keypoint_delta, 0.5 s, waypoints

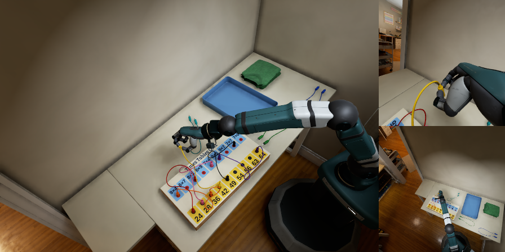R -108 856 544, -49 83 -27, -78 -27 57, 3, tips 18 34 107, 18 57 108, 6 45 63. Base. Camera 1098, -6 79 61, 100 8 0

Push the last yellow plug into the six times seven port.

R507574461463442445474452447t501508496i501492496m500500500 B500500500
